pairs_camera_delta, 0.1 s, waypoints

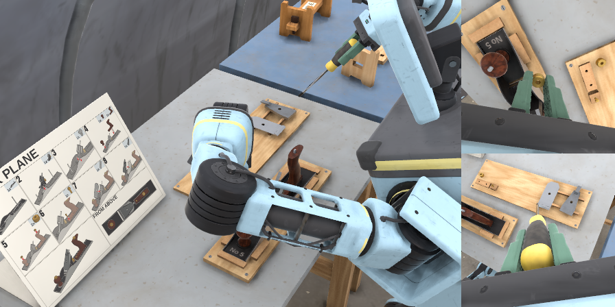R 291 -254 1520, -65 61 45, -5 -62 78, 29. L -1 92 1330, 0 78 63, -32 -59 74, 17. Base. Camera 1025, 0 -78 -63

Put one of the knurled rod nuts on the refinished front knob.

R: position x=+0 y=+0 z=+0 rotation rx=+0.1 ry=+0.3 rz=-0.3 grip=-29 | L: position x=+30 y=+25 z=-59 rotation rx=-0.6 ry=-18.0 rz=-14.7 grip=-7 | base forward=+0 left=+0 turn_left=+0.0
